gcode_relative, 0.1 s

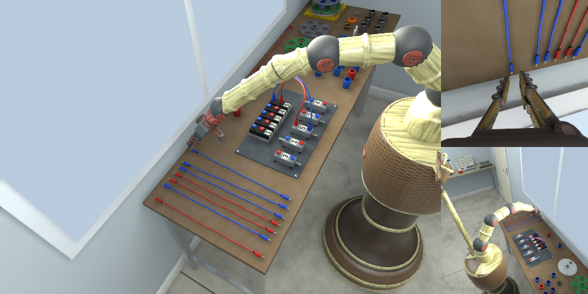R 907 134 918, 53 2 -85, 30 93 21, 23. Base. Camera 404 933 2012, 27 -57 -78, -95 -30 -11

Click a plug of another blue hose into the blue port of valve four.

G91 G1 X-0.8 Y1.1 Z-10.3
